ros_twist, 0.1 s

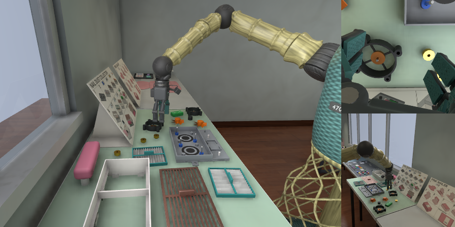R 735 -331 81, 0 0 -100, 29 96 0, 97. Base. Camera 797 507 426, -12 -92 -36, -99 11 4

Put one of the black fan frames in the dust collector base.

twist: {linear: {x: 0.094, y: -0.144, z: -0.049}, angular: {x: -0.01, y: -0.01, z: -0.18}}
gripper: {position: 0.097}
cmd_vel: {linear: {x: 0.000, y: 0.000}, angular: {z: 0.00}}
